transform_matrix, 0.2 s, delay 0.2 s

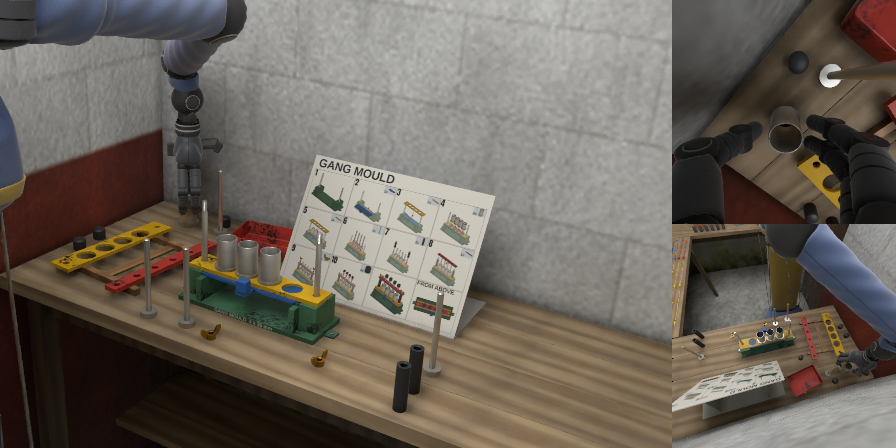R 862 183 65, 0 0 -100, -69 -73 0, 55, tips 0 -39 177, 15 39 178, -15 38 178. Base. Camera -565 -1238 860, 76 52 -39, 58 -81 6
matrix: 0.725 -0.689 0.003 0.862 -0.689 -0.725 0.002 0.183 0.001 -0.004 -1.000 0.065; gripper: 0.055; thumb: 0.000 -0.039 0.177; index: 0.015 0.039 0.178; middle: -0.015 0.038 0.178
base: 0.000 0.000 0.000

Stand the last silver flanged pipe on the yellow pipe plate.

matrix: 0.725 -0.689 0.005 0.862 -0.689 -0.725 0.003 0.184 0.002 -0.005 -1.000 0.065; gripper: 0.039; thumb: 0.000 -0.029 0.177; index: 0.015 0.028 0.178; middle: -0.015 0.028 0.178
